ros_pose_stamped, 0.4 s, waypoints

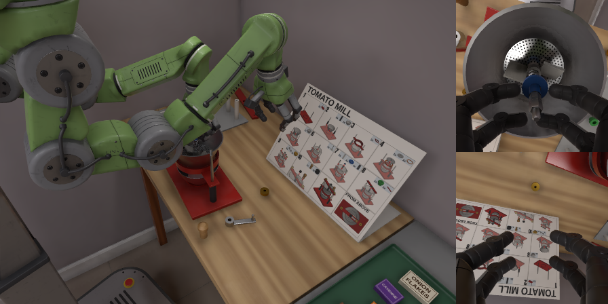R 523 -303 305, 31 0 -95, 0 100 0, 43, tips 19 -29 146, 18 30 146, -18 30 146, -18 -30 146. L 437 -91 186, 0 0 -100, 0 100 0, 30, tips 19 25 132, 18 -20 131, -18 -12 128, -18 12 128. Base. Camera -75 -698 794, 55 52 -65, 69 -72 0
right_pose: {position: {x: 0.5235, y: -0.3035, z: 0.3051}, orientation: {x: 0.002, y: 0.988, z: 0.001, w: 0.157}}
right_gripper: {position: 0.0435}
right_thumb: {thumb_x: 0.0185, thumb_y: -0.0295, thumb_z: 0.1462}
right_index: {index_x: 0.0184, index_y: 0.0300, index_z: 0.1464}
right_middle: {middle_x: -0.0184, middle_y: 0.0300, middle_z: 0.1463}
right_ring: {ring_x: -0.0184, ring_y: -0.0296, ring_z: 0.1463}
left_pose: {position: {x: 0.4368, y: -0.0911, z: 0.1864}, orientation: {x: 0.000, y: -1.000, z: 0.000, w: 0.001}}
left_gripper: {position: 0.0298}
left_thumb: {thumb_x: 0.0186, thumb_y: 0.0254, thumb_z: 0.1316}
left_index: {index_x: 0.0184, index_y: -0.0203, index_z: 0.1313}
left_middle: {middle_x: -0.0184, middle_y: -0.0124, middle_z: 0.1284}
left_ring: {ring_x: -0.0184, ring_y: 0.0123, ring_z: 0.1284}
base: {forward: 0.0000, left: 0.0000, turn_left: 0.000}

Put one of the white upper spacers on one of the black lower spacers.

right_pose: {position: {x: 0.5234, y: -0.3035, z: 0.3051}, orientation: {x: 0.002, y: 0.988, z: 0.001, w: 0.157}}
right_thumb: {thumb_x: 0.0185, thumb_y: -0.0302, thumb_z: 0.1464}
right_index: {index_x: 0.0184, index_y: 0.0303, index_z: 0.1464}
right_middle: {middle_x: -0.0184, middle_y: 0.0304, middle_z: 0.1464}
right_ring: {ring_x: -0.0184, ring_y: -0.0305, ring_z: 0.1464}
left_pose: {position: {x: 0.4371, y: -0.0914, z: 0.1918}, orientation: {x: 0.000, y: -1.000, z: 0.000, w: 0.000}}
left_gripper: {position: 0.0424}
left_thumb: {thumb_x: 0.0186, thumb_y: 0.0294, thumb_z: 0.1311}
left_index: {index_x: 0.0184, index_y: -0.0293, index_z: 0.1303}
left_middle: {middle_x: -0.0184, middle_y: -0.0280, middle_z: 0.1299}
left_ring: {ring_x: -0.0184, ring_y: 0.0280, ring_z: 0.1299}
